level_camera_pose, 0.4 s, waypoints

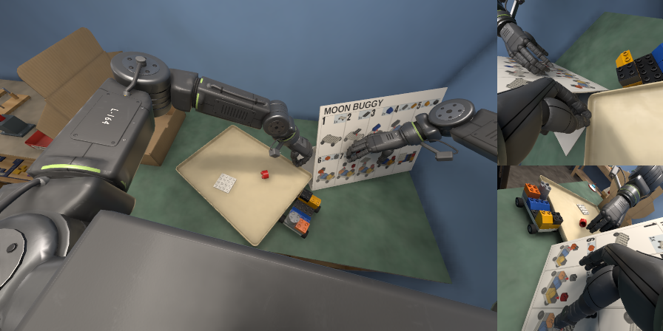R 373 450 290, 0 100 0, -99 0 12, 80, tips 13 -7 104, 18 85 106, 3 85 106, -11 86 102, -23 82 89. L 161 478 299, -1 100 1, -99 -1 13, 0, tips 13 -37 104, 20 -44 105, 5 -43 105, -8 -35 52, -18 -34 47. Camera 579, 0 86 52, 100 0 0
R593612323500600500401500512080t500500500i500500500m500500500r500500500l500500500 L540619325499600501401499513000t500500500i500500500m500500500r500500500l500500500

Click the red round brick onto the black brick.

R594612321500600500401500512080i500501500l500503498 L540620326499600500400499505008t500510500i500491500m500490500r500500502l500500501
